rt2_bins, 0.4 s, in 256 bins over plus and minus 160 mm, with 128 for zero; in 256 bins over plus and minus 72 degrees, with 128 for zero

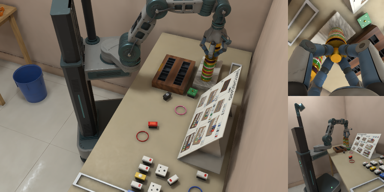R 562 -194 213, 0 0 -100, -88 47 0, 21, tips 0 -20 156, 20 0 156, 0 20 156, -20 0 156. Base. Camera 82 -1279 1134, 8 67 -74, 99 -12 0

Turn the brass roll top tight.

0 128 128 128 128 128 46 245 128 128 128 128 128 128 128 128 128 128 128 128 128 128 128
